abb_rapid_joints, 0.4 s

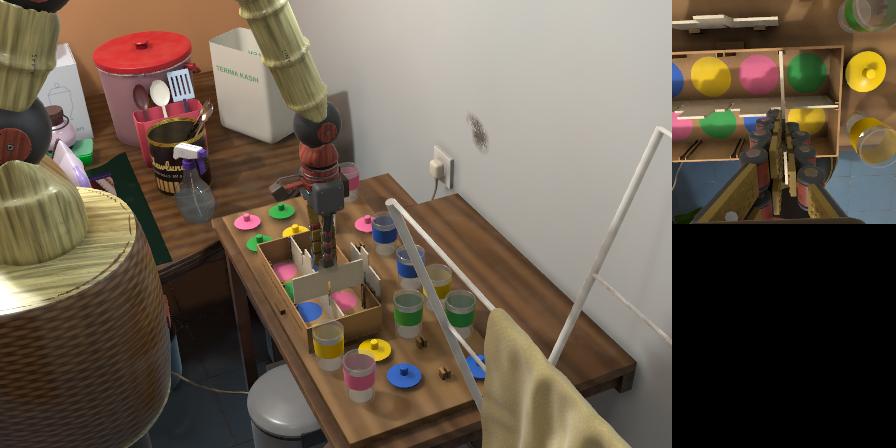R joints -12 23 42 96 0 18 4, 503 99 170, -1 0 -100, 14 -99 0, 2. Torso joints 418. Base. Camera 253 -1132 1085, 18 81 -56, 97 -25 -5
MoveAbsJ [-11.7,23.1,42.5,95.9,-0.2,18.5,3.6], vmax, fine, tool0;
g_MoveTo 1.8;
Set_torso [417.9];
Set_base [0.0,0.0,0.0];

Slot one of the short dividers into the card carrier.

MoveAbsJ [-11.7,24.4,42.9,95.1,-0.1,17.5,3.5], vmax, fine, tool0;
g_MoveTo 0.0;
Set_base [0.0,0.1,0.0];
